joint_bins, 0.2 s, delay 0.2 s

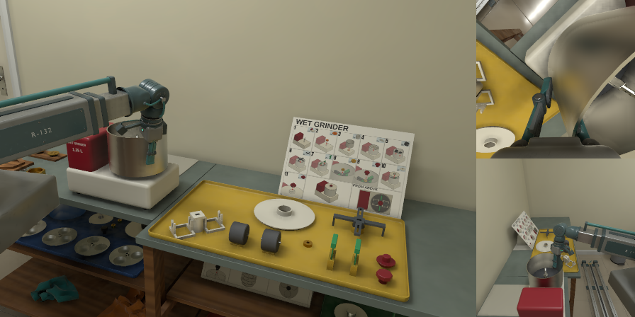R joints -58 95 15 57 13 -91 -163, 299 488 172, -16 17 -97, -64 73 23, 12. Torso joints 637. Base. Camera 722 -640 654, -11 92 -37, 99 14 5

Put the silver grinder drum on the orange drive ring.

126 127 129 129 123 127 130 107 128 128 128 128
